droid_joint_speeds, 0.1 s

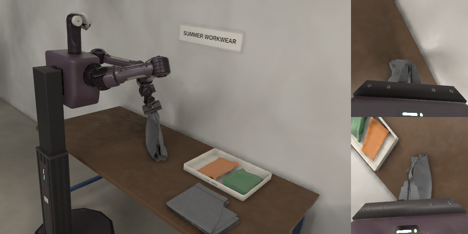R joints 120 52 -134 127 -71 -18 -72, 432 -281 1048, 29 -23 -93, -73 58 -38, 5. L joints 91 10 -101 63 -63 -12 16, 669 19 1048, 42 -6 -91, 73 -58 37, 7. Torso joints 854. Base. Camera -808 -1480 1757, 71 60 -36, 67 -74 8

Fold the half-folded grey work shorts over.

[-0.29, -0.24, -0.04, 0.12, 0.08, -0.30, 0.40, 0.94, -0.12, 0.32, -0.09, 0.48, 0.20, -0.24, 0.11, 0.94, 0.003, 0.000, 0.000, 0.00]
